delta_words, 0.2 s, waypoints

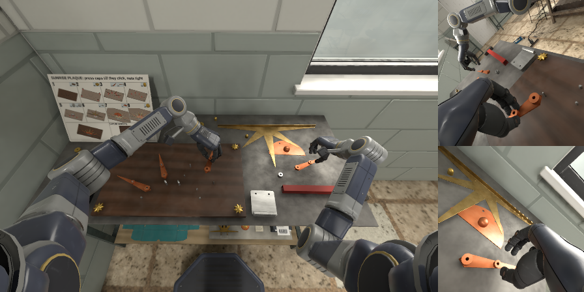R 400 620 417, -1 100 4, -5 -4 100, 29, tips 15 25 125, 24 69 126, 7 68 125, -10 40 66, -22 39 60. L -33 585 388, 6 100 -4, -95 7 32, 7, tips 15 -34 125, 25 -56 126, 6 -56 125, -10 -43 56, -22 -42 51. Base. Head 0 53. Camera 680, 0 80 60, 100 0 0

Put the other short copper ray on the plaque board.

R right 0 tipaway 0t500500500i500500500m500500501r500500499l500500500 L left 56 down 13 away 2 tipnear 1 cw 6 close 7t504479492i496515494m500509495r500500500l501501501 B500500500
